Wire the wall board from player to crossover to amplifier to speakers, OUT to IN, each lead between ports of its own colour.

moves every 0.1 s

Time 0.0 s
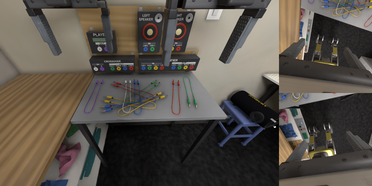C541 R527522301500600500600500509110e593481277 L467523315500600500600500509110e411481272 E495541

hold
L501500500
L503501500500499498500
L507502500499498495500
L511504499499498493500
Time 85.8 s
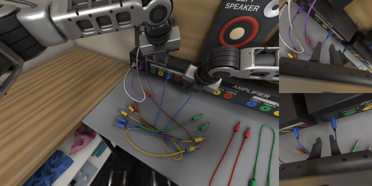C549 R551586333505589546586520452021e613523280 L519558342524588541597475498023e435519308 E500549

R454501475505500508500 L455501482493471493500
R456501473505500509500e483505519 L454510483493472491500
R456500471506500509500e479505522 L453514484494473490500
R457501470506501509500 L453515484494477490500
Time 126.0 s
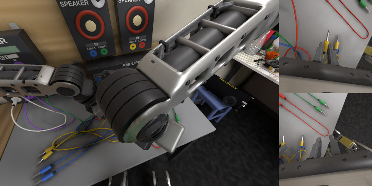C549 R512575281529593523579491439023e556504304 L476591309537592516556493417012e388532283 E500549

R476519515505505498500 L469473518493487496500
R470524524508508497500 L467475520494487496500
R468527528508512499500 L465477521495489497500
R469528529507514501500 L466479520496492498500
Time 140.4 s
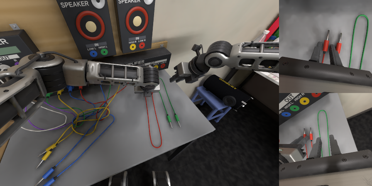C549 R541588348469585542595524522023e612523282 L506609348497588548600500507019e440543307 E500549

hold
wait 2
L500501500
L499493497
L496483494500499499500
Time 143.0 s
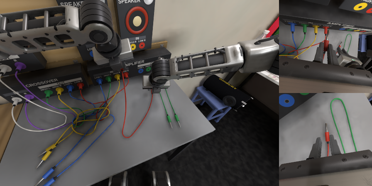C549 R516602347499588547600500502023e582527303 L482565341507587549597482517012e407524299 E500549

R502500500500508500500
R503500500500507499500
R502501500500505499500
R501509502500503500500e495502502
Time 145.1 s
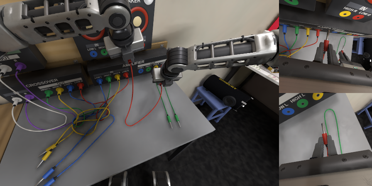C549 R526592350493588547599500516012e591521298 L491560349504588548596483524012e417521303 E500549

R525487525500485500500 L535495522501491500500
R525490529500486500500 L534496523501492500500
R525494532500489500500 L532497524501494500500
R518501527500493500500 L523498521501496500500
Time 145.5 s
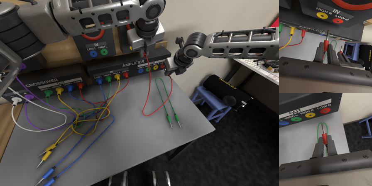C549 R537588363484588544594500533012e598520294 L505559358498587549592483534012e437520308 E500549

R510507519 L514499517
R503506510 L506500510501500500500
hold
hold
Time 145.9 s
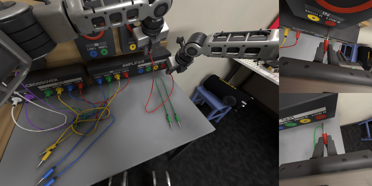C549 R538590367483588544594500535012e598522295 L508559362498587550592483534012e443520308 E500549

hold
R499500505 L497499505
R497499509 L495499510
R495500511 L495500512
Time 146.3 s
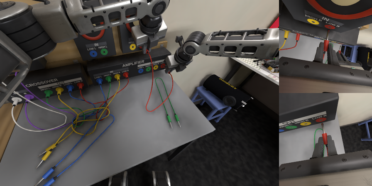C549 R537590369484588544594500535012e596522296 L506558365498587549592483534012e442520308 E500549

R495500511 L496500511
R496500510501500500500 L498500508e502497500
R497499509 L498500506
R497499510 L498500505
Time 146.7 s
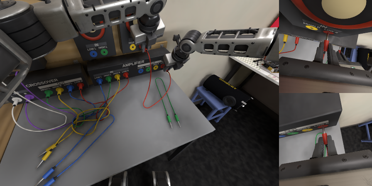C549 R536590373484588544594500535012e593523298 L505559368498587550592483534012e443519308 E500549

R496498512501500500500 L497500505
R495498515 L496500508
R495497516 L494500512501500500500
R495496518503500501500 L492500516
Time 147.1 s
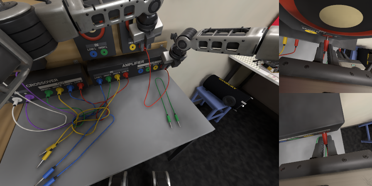C549 R534590378484589543594500535012e589524301 L504558371499587549593482534012e443520308 E500549

R495496517 L491499518502499501500
R496495516e493497503 L490499520
R496495517 L489499522
R495495517 L489499519
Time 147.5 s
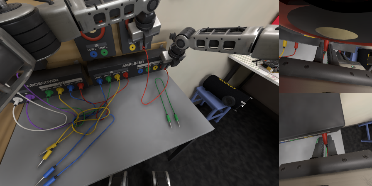C549 R534591379484589542594500535012e586524303 L503559374498588548593483534012e444520310 E500549

L489499518
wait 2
R496495517 L489499519
hold
R496495516 L490499518
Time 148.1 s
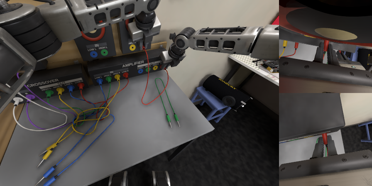C549 R534591379484589542594500535012e586525303 L503559374498588548593484534012e444520310 E500549

R498497509 L494499510
R500499501504500501500 L498500502503499500500
R500499499 L499500500
R500499499501500501511 L499500500501499500511
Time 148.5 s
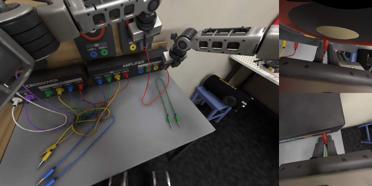C549 R534591377484588544594499535012e589524300 L504559372499587549593483534012e444520308 E500549

hold
R501499499 L500500500
hold
R501499499 L501498498
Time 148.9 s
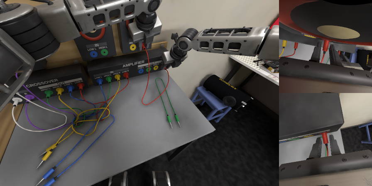C549 R535590377483588545594500535023e589524300 L504559373498587549592482534023e444520308 E500549

R501490495 L500490494
R502481491 L500482489
R503478487500498500500 L500480484501502501500
R503481484499494499500 L500483480501506502500e489489498
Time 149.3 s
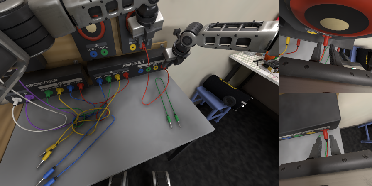C549 R535584374483588545593500536023e593521298 L504553368498587550593483533023e442517308 E500549

R504484475498483498500e519490486 L501491471502516504500e479491497
R505487466497472497500 L503498462503526506500e473496497
R505494465497467497500 L504505463505532507500e472503497
R503501470498465497500 L504511470506534507500e472506496
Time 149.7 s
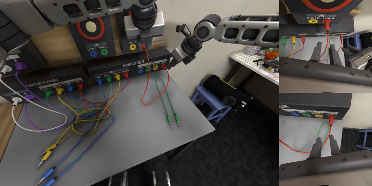C549 R537578361472590534575498566023e602518291 L505551354509584553599490499023e431515307 E500549

R502506474498465497500 L503515475506534507500
R503506477499465497500 L503514477506534506500
R503506478499465498500 L503513479506534505500
R503506479500465498500 L503512480506535504500
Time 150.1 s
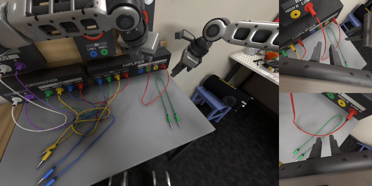C549 R539581350463592515532498595023e606522288 L506557344529581552587501450023e419520304 E500549

R502506480500465499500e501504499 L503512481506535503500
R502506480500465499500 L503512481506535502500e475510490
R502505480500465500500 L502512481506535501500
R502505480500465501500 L502511481506536501500
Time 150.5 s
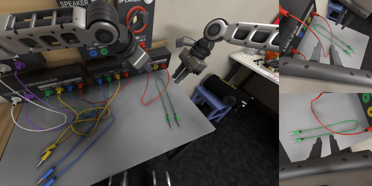C549 R540582341462592495480497598023e606524288 L507561335550578538549510414023e409524300 E500549

R502506480499465502500 L503512481505536501500
R502506480499465502500 L503512481505535501500
R503506480498465502500e492505506 L503512481505535501500
R503506479497465502500e491503508 L503512481505536501500
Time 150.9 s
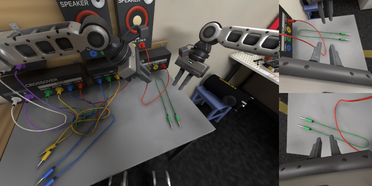C549 R541585332467591474434498575023e603527291 L508567327563576513499518402023e405531298 E500549

R502507478496465502500e489503509 L503513479505536501500
R502507478496465502500e488503510 L503514478505535501500
R503508476495465501500 L503515476505535500500
R502511474494466501500 L504517474505535500500
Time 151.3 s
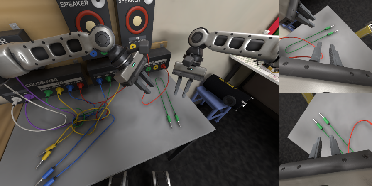C549 R542588323484588455405499531023e598529295 L510573317562577485450524417023e409537299 E500549

R501519472493467500500 L504522470505534500500
R500526473494469499500 L504527469505531500500e516512505
R498527481496478499500 L503527476504521500500
R497522490498489500500 L501522485502510500500
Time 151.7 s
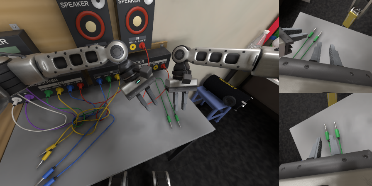C549 R542598312507583445401501488023e592535298 L512583305551579465420529447023e415543301 E500549

R498513496 L500513493
L500504498500501500500
hold
R500500501
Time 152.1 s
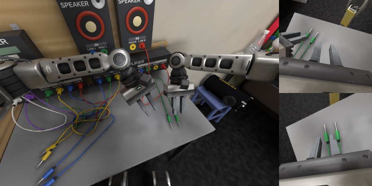C549 R541602311508583445401500485023e591536299 L511587303550579464418529450023e416545301 E500549

R500502500
R499509498500502500500
R499516495500503500500e501503499
R500517495e499504500
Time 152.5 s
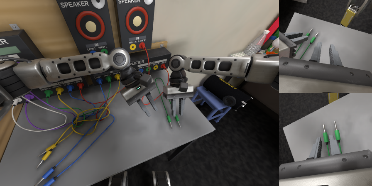C549 R541605310507583445401500488023e591537298 L511587304550579464418529450023e416545301 E500549

R500512497500501500500e500505499
R500507499
R500504500
R500502500
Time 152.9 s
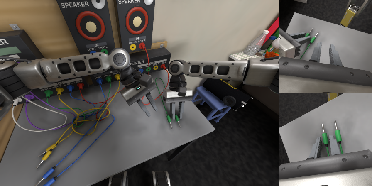C549 R541609309507583444401500488023e591539298 L511587304550579464418529450023e416545301 E500549

R500502500500500500477
hold
hold
hold
R500500500 L499500501
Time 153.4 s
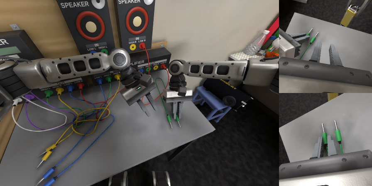C549 R541609309507583444401500489012e591539298 L511587304550579464418529450023e416545301 E500549

R502492501500501501500 L491499503
R504482503500503502500 L485496505501500500500
R508475505499509503500 L495485508503502501500
R512474506498514505500 L512474511505504503500
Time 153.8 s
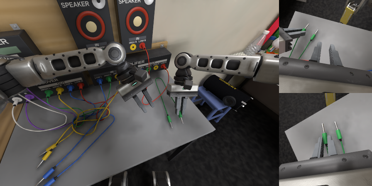C549 R544601311498582443400497498012e595537296 L509582306549580465417529452023e414543301 E500549

R516480508498516507500 L528470509506507506500
R517486508498516508500 L536473506506509507500
R518492508498516507500 L539478504505511508500e557474515
R521495509499516507500 L539486504504512508500e561476510
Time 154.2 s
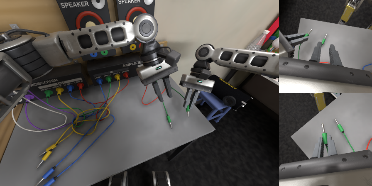C549 R551595314476580445403486522012e605535289 L524572309534588466408523467023e433533308 E500549

R525498510499515507500e519498481 L536502503502512509500
R528499511500514507500 L529520503499512510500
R526500511500510505500 L516535502497512510500
R521501509500505502500 L504546500496511509500
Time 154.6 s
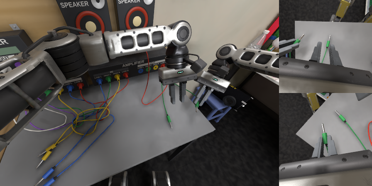C549 R562595319459576450411478539012e611535282 L534582310514590459402508485023e457532307 E500549

R512500506 L496549500495508508500
L494547500495504506500
L495537500
L496526500499500501500
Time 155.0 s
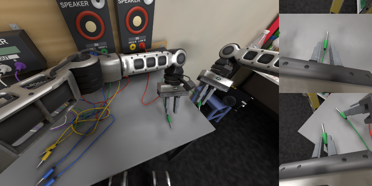C549 R564595320459577450411478539012e612536281 L532600310505588453400500490023e465542304 E500549

L497513500
hold
hold
hold
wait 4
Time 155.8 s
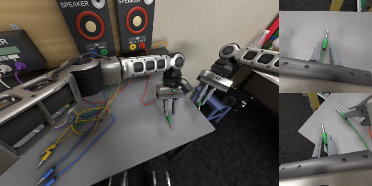C549 R564595320459577450411478539012e612536282 L532602310505588453401500490023e465544304 E500549

L501508498e501501499
L501517497500501500500e504503498
L500518497e503507497
L500513498
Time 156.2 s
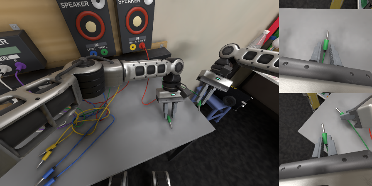C549 R564595320459577450411478539012e612536282 L532607309504588453400500491023e466546303 E500549

L500507498
L500504499500500500477
hold
hold
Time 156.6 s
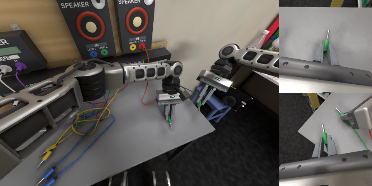C549 R564595320459577450411478539012e612536282 L532609308504588453400500491012e466547303 E500549

hold
L500500500500499500500
L497491501501496500500
R500499500500501500500 L492480501500492500500
R497495500500507499500 L486465503500484500500
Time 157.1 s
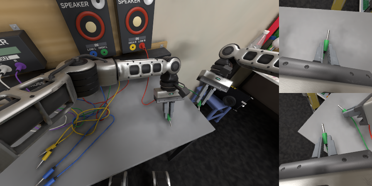C549 R564595320459577451411478541012e612536281 L530603309509588454402500482012e461545304 E500549

R494491501500514498500 L481456504500477500500e453479512
R490484502500523497500 L478458505500471500500e448477509
R487479502499530496500 L476465505499467500500
R486478503499534495500 L477472505499466500500
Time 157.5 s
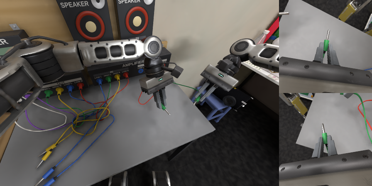C549 R559587320448579468431483571012e617533275 L520586311528589463420501441012e439536308 E500549

R485479504498535495500 L477477505499465500500
R484481506497534496500e511489482 L478479504499465500500
R482483508497534497500e507490487 L478481505499466500500
R481486511496534497500e503492492 L478481505499466500500
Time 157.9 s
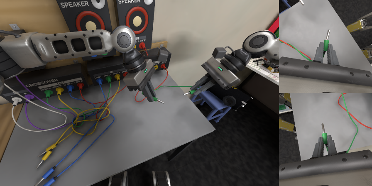C549 R552579323443582494474489596012e622529267 L510577313543588481460500409012e419531304 E500549

R480489513496534498500e500493499 L478481505500465500500
R478492516496534498500 L478482505500465501500
R477495518496535499500 L478483506499465501500
R476497520496535500500 L478483508499465500500e478479485
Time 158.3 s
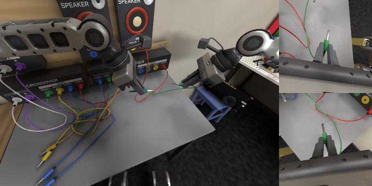C549 R542577331448584518525495597012e621526268 L501569316547588505511500401012e406523298 E500549

R476498522496534501500 L478484509500465500500
R475500523496534501500 L478485509500466500500
R474504525497535501500e478491531 L479486510499465500500
R472509528499535502500e470491536 L479487511499465500500
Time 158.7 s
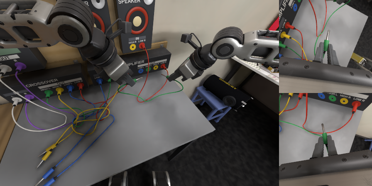C549 R531577341461584537569499573012e614523279 L491563320538588528559500419012e400515293 E500549

R471515531500535502500e464498539 L479488512500465500500
R471521533500532502500 L479489513500465500500
R473526534501527501500 L479489514500465500500
R481524528501517501500 L480490515499465500500
